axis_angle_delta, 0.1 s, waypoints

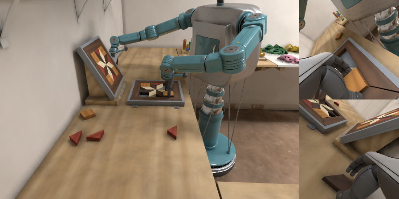R 575 -430 36, 0 1 -100, 56 83 1, 52, tips 15 13 124, 21 80 125, 4 80 125. L 419 55 43, 1 0 -100, 49 87 0, 54, tips 15 -11 125, 21 -80 126, 4 -80 125. Base. Camera 959 889 519, -40 -79 -47, -89 45 0

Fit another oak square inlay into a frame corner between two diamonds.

right position: 0.0 0.1 -0.9; rotation: -0.64 0.23 0.73 0.7; gripper: 5.2; thumb: 0.0 0.1 0.0; index: 0.0 0.0 0.0; middle: 0.0 0.0 0.0
left position: 0.0 0.0 -0.2; rotation: 0.99 -0.06 0.09 0.8; gripper: 5.8; thumb: 0.0 0.1 0.0; index: 0.0 -0.3 0.0; middle: 0.0 -0.3 0.0
base: 0.0 0.0 0.0
